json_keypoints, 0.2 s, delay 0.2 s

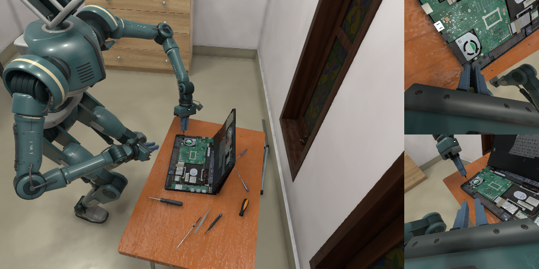R 352 -38 133, 42 77 -47, 88 -48 0, 14. L 438 171 70, 4 -38 -92, -59 -76 29, 9. Base. Camera 685 -828 1069, -11 70 -71, 98 20 5
{"right": {"points": [301.5, -130.6, 190.0, 337.3, -29.7, 133.2, 367.4, -46.3, 133.1]}, "left": {"points": [432.6, 216.5, 180.5, 429.3, 159.8, 73.8, 446.2, 181.7, 65.5]}, "base": [0.0, 0.0, 0.000]}

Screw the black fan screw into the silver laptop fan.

{"right": {"points": [301.5, -130.7, 190.0, 337.3, -29.8, 133.1, 367.4, -46.4, 133.1]}, "left": {"points": [435.4, 191.8, 191.9, 440.6, 153.4, 77.9, 436.5, 172.4, 73.1]}, "base": [-0.1, 0.0, 0.000]}
